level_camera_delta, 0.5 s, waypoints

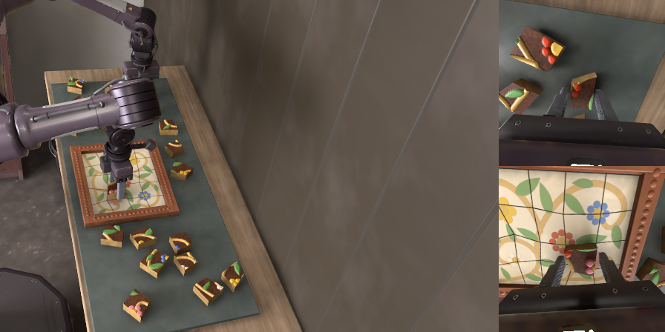R -158 1194 1141, 0 100 0, 45 0 -89, 58. L -158 1207 1597, 0 100 0, 93 0 37, 44. Base. Camera 1245, 12 67 73, 98 -18 0

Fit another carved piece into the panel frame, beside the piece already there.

R500494500500501500500 L501491500500500500482 B500500500
